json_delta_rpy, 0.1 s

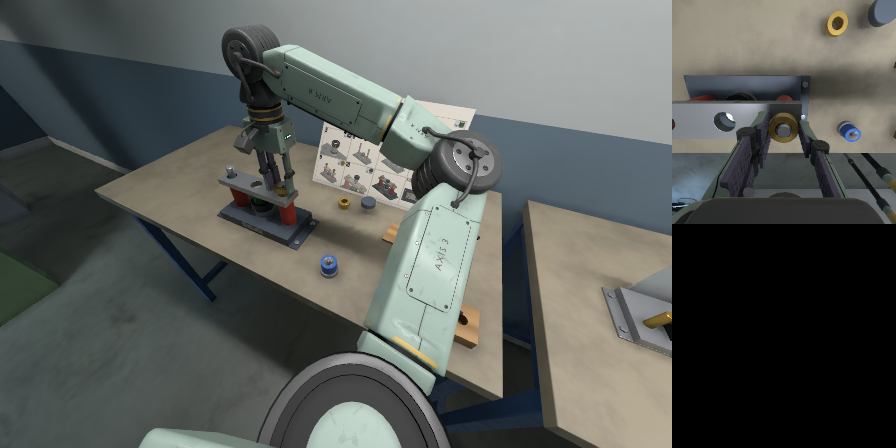R 646 217 158, 0 0 -100, -30 -95 0, 36. Base. Head 10 46. Camera 236 13 471, 69 12 -72, 17 -99 0

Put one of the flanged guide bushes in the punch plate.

{"arm": {"position": {"x": 0.0, "y": 0.0, "z": -2.6}, "grip": 0.22}}
